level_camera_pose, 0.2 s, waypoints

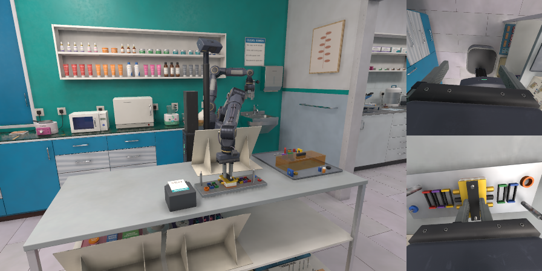R 119 469 1080, 0 100 -1, -94 0 -34, 21. L 417 152 2079, 0 100 0, 26 0 -97, 110. Base. Camera 537, 0 23 97, 100 1 0
R530617520500600499406500466021 L604538770500600500526500403110 B500500500

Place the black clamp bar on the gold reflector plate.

R530618520499600500406499466015 B501500500
